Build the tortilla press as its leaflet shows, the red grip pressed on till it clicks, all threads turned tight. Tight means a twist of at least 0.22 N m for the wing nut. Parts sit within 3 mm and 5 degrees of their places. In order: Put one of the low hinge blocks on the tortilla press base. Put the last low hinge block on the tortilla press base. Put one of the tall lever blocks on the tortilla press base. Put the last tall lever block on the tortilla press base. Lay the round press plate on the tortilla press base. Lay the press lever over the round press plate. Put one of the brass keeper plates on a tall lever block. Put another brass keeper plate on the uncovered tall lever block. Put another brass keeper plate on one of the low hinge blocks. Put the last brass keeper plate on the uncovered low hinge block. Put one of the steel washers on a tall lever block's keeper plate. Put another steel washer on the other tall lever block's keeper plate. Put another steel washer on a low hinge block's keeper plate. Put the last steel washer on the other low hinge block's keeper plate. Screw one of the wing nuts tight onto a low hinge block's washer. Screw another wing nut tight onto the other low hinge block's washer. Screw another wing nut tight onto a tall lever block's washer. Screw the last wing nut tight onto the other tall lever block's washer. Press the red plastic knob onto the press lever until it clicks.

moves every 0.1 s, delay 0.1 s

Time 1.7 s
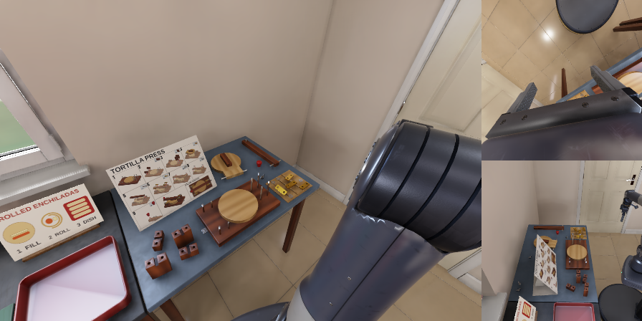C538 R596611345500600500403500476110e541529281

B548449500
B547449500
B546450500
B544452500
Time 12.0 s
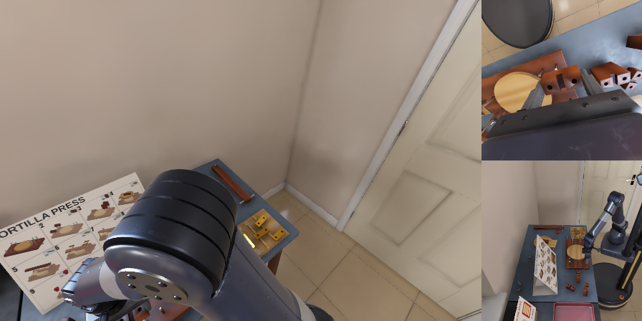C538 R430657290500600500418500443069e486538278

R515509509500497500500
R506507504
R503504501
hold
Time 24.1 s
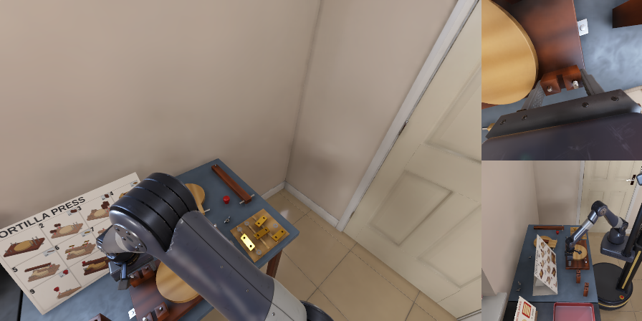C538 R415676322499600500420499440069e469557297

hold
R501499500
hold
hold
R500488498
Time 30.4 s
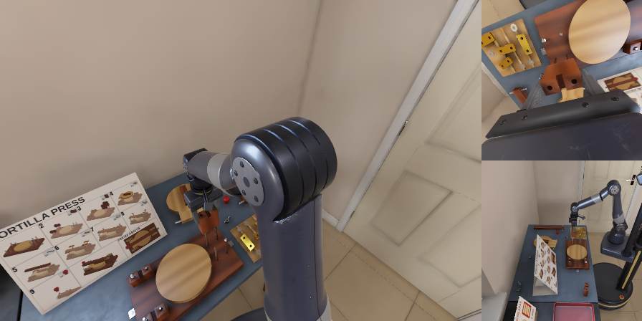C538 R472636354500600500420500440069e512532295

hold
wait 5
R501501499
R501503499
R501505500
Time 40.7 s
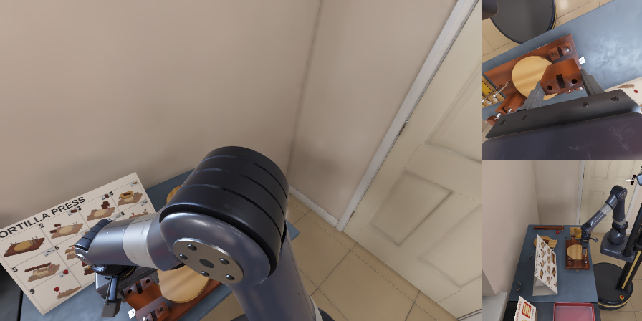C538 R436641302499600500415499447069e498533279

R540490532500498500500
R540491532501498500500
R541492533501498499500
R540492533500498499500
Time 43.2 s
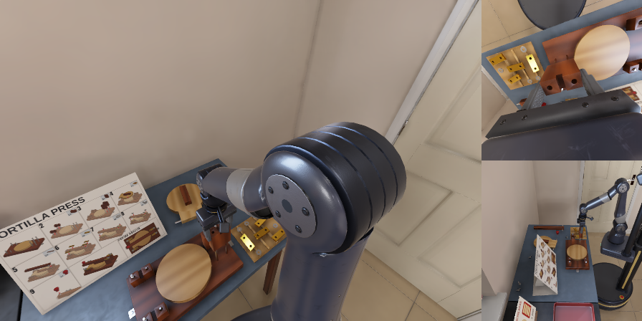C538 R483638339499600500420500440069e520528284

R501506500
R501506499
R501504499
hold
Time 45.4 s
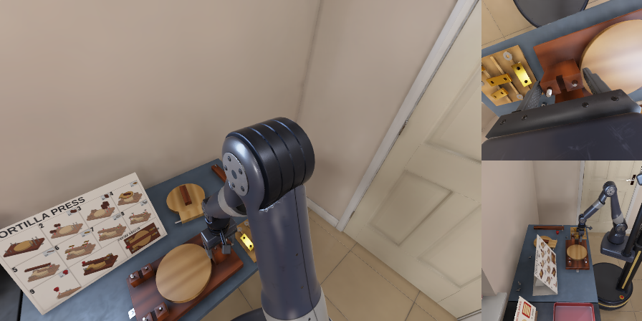C538 R483664339499600500420500440082e509535301

R497478505500500500494
R490472514500501500500
R482472525500502500488
R476480534500502500500
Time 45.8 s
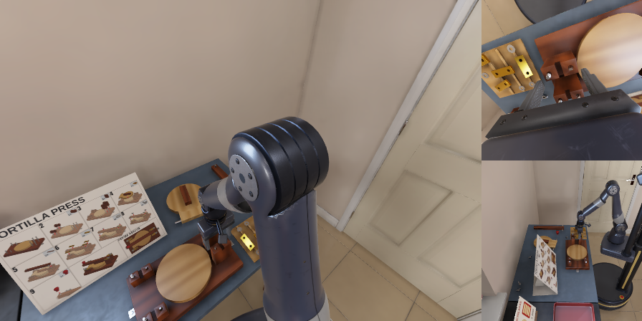C538 R480654344499600500419500441072e511533297

R473491539500503500494
R472499541500503500500
R472503540500503500495
R472507540500503500500
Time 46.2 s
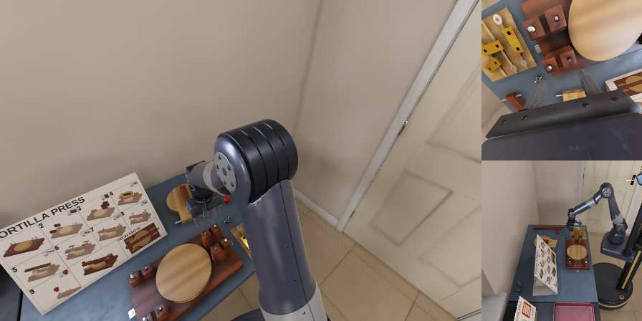C538 R468651361500600500417500444060e505538305

R473510540501503500495
R473511540501503501500
R473512540500503501500
R474514539500503500500
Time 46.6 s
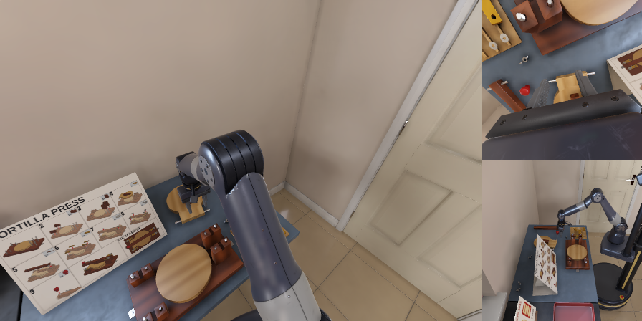C538 R455655379500600500414500448054e496549319

R474515538501503500500
R473516538501503501500
R474516537501503501500
R477515534501503501500
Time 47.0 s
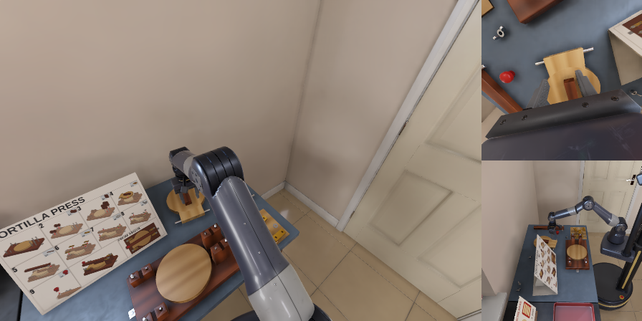C538 R444662396500600500412500453054e488566331

R481513527
R488509518501501500500
R494504510
R498500504
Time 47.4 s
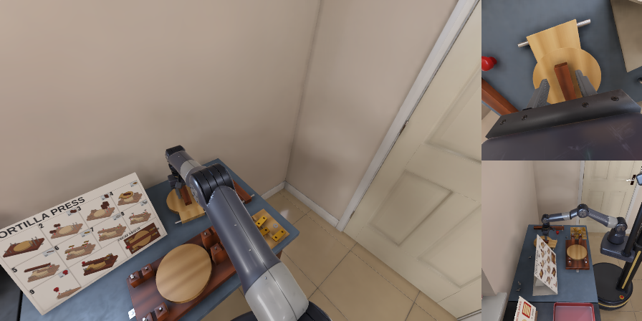C538 R436667406500600500411500455054e482585339

R500499501500500501500
R501499499
hold
hold
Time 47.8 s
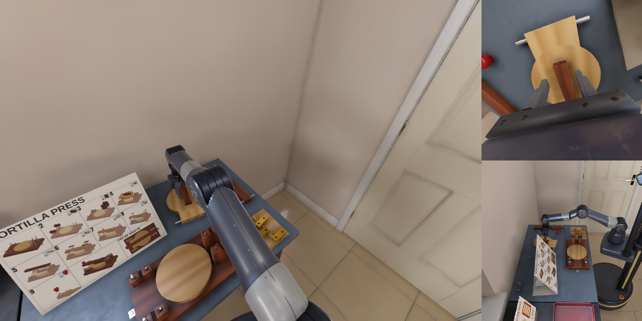C538 R436667407500600500411500455054e482587339

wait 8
R501508499500501500500
R501519499
R501525500
R501523500500500500500
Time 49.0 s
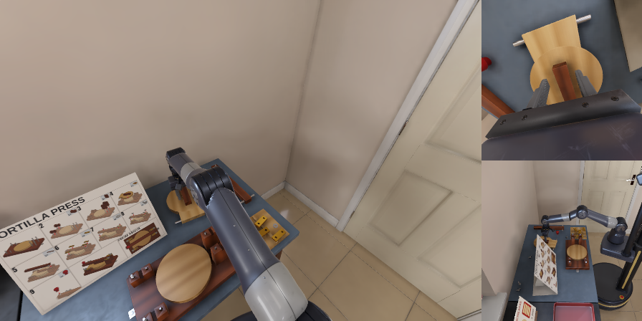C538 R436670407500600500410500456054e481589340

R501517499
R501510499
R501504499500500500500
hold
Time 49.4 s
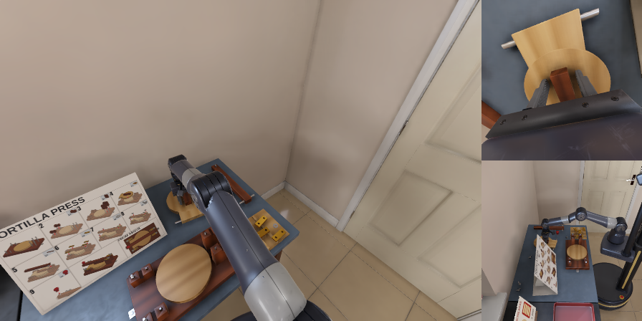C538 R436679407500600500410500456054e481594341

hold
R501499500500500500467
hold
hold
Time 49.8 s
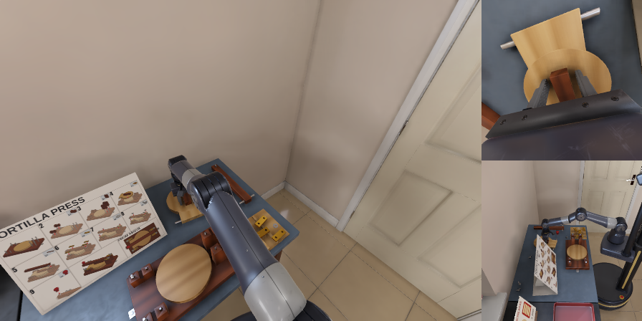C538 R436680407500600500410500456050e481594341

hold
hold
hold
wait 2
R502487498500501500500
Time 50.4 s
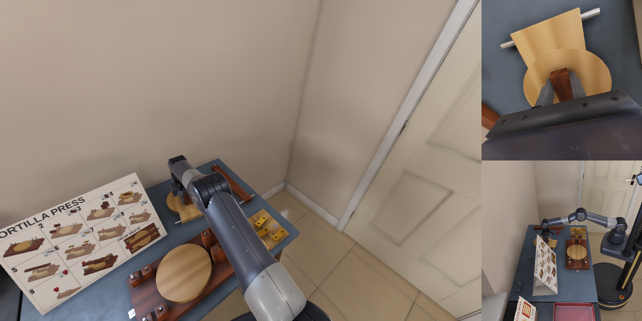C538 R436680407500600500410500456032e481594341

R503475494500503500500
R507461487501506501500
R511453478501510501500
R513453470500514500500
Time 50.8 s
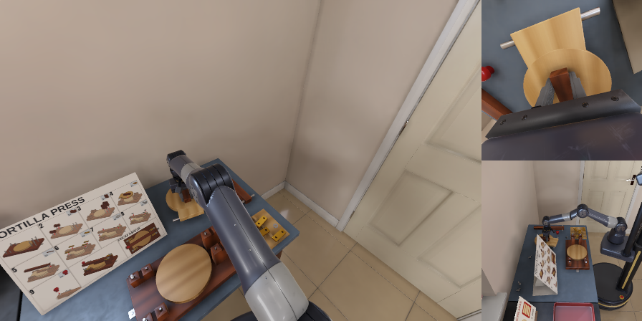C538 R438669403500600500407500462032e482585338

R514460464500516500500
R515466460500518500500
R514468457500520500500
R512471455500520500500
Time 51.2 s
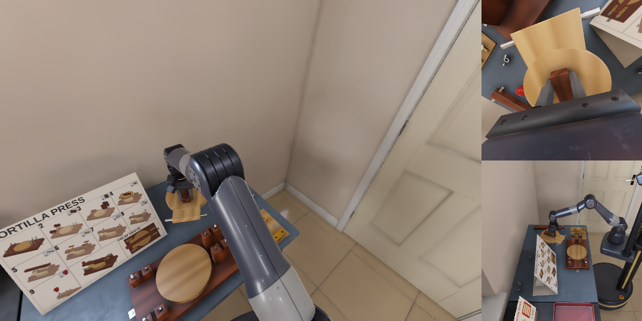C538 R444654387500600500401500488032e488562327

R511474453500521500500
R509478451500522500500
R507481449500523500500
R505483448500523500500
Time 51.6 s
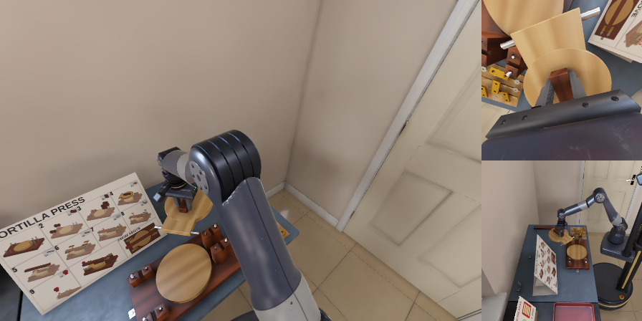C538 R447645369500600500401500516032e494546312

R502486448500523500500
R499491447500523500500
R496496447500523499500
R494502447500523499500
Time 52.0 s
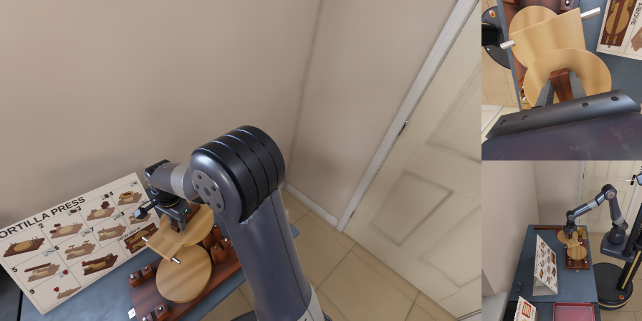C538 R448640343500600500416500554032e500537298

R492509450500522500500
R492521456500518500500
R493531466500514500500
R496536480499509500500
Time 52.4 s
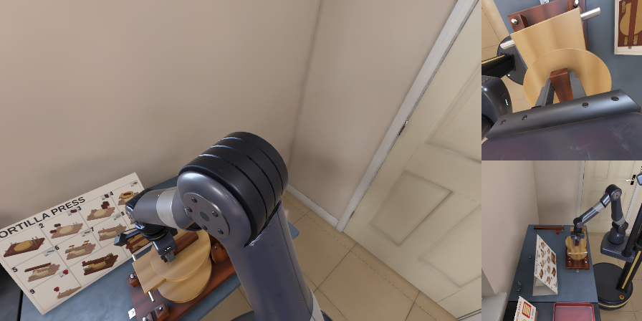C538 R444648323500600500436500577032e499534289

R499536492
R501526499
R501514500
R501504500501500500500
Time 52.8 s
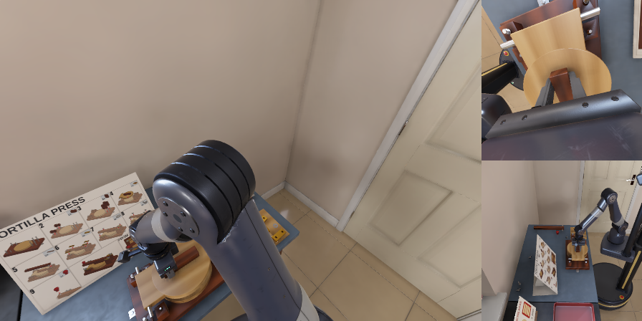C538 R443662320500600499440501580032e491539292

hold
hold
hold
R501497500
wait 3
R501498501
R502499502500500500500
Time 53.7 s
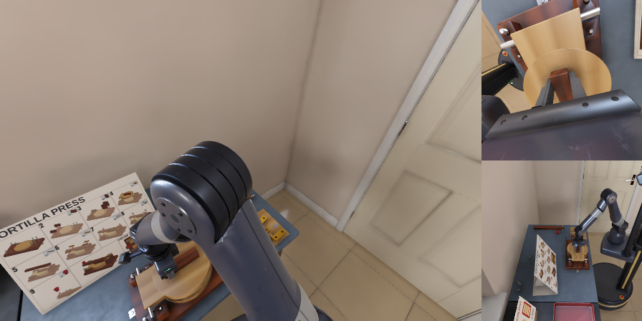C538 R443663320500600500440500580032e490539293

R502501501
R501502500
R501503500
R501503500
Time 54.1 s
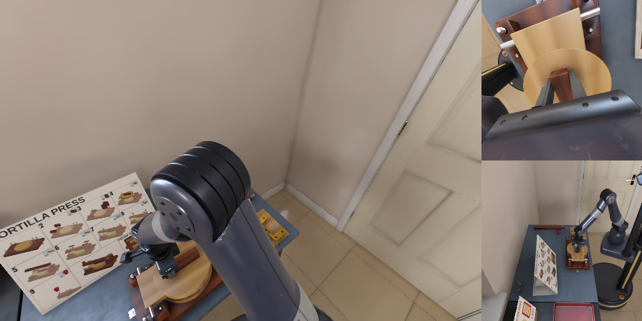C538 R443664320499600499440500580032e489540293

R502503500
R501502499
R501502499
R501502500
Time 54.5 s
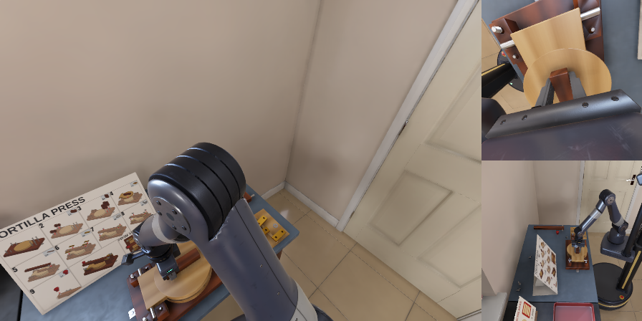C538 R443666320499600499440500580032e488541294

R501502500
R501502500
hold
hold
